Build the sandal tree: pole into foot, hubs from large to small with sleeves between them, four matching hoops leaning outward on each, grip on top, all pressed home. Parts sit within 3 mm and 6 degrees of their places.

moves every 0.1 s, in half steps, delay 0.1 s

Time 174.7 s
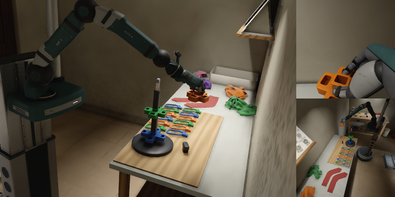C522 R566608550543576549575500433013t515526624i515565625m506544563e443528542

R467490526498494502500
R446486540498492502500
R431486552498490500500
R424488559498488500500
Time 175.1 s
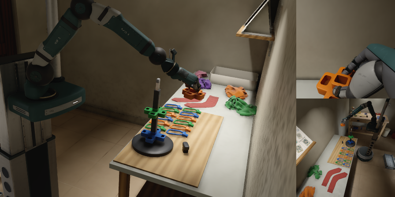C522 R558606556541576550577500437013t515526624i515565625m506544563e434523544

R422488561500488500500
R422486561500488500500
R422482561500486500500
R424478559500486500500
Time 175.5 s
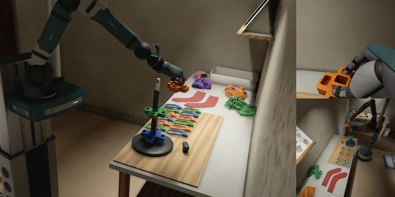C522 R541603568537577553583499444013t515526624i515565625m506544563e421516547

R429478554500486500500
R446490542500490502500
R467502530500492502500
R486504516
